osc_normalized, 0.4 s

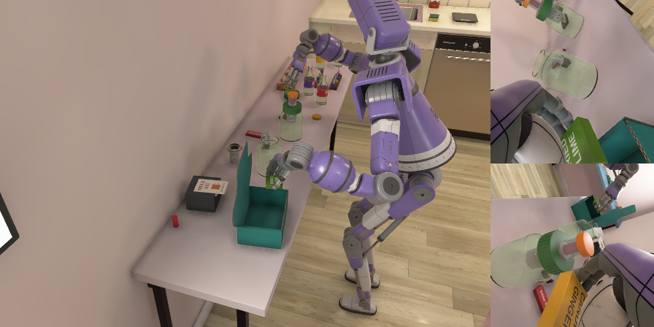R 487 -231 218, 48 14 -87, -28 96 1, 80, tips 15 1 124, 21 95 126, 4 96 125, -12 91 122. L 365 417 134, 43 11 -90, -29 96 -2, 53, tips 14 -12 124, 21 -79 126, 4 -80 125, -12 -75 122. Base. Camera 48 1558 1023, 29 -77 -57, -94 -34 -2

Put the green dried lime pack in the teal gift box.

[-0.300, 0.086, 0.345, -0.021, -0.004, -0.025, -0.35, 0.000, 0.000, 0.000, 0.000, 0.000, 0.000, 0.000, 0.000, 0.000, 0.000, 0.000, 0.000, 0.090, 0.440, -0.108, -0.039, 0.002, -0.197, 0.21, 0.000, 0.000, 0.000, 0.000, 0.000, 0.000, 0.000, 0.000, 0.000, 0.000, 0.000, 0.000, 0.000, 0.000, 0.000]
